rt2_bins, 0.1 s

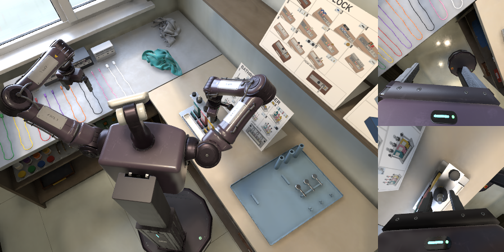R 444 -219 940, 0 0 -100, -98 20 0, 42. L 399 443 1179, 0 0 -100, 0 -100 0, 110. Base. Camera -359 -270 2190, 50 12 -86, 13 -99 -6

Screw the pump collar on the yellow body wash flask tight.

0 128 128 128 128 128 169 157 128 128 128 128 128 128 0 128 128 128
